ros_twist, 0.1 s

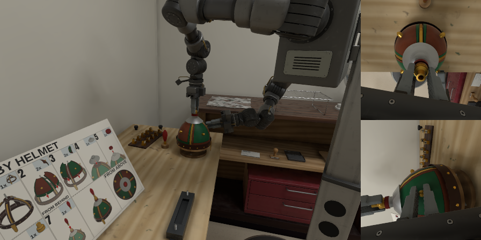R 466 2 133, 83 49 -25, -11 -31 -95, 11. L 498 87 226, 0 0 -100, 21 -98 0, 25. Base. Camera -80 914 524, 59 -74 -33, -78 -63 1

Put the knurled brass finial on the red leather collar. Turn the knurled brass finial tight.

right_twist: {linear: {x: 0.000, y: 0.000, z: 0.000}, angular: {x: 0.00, y: 0.00, z: 0.00}}
right_gripper: {position: 0.007}
left_twist: {linear: {x: 0.000, y: 0.000, z: 0.000}, angular: {x: 0.03, y: -0.02, z: -1.95}}
left_gripper: {position: 0.013}
cmd_vel: {linear: {x: 0.000, y: 0.000}, angular: {z: 0.00}}
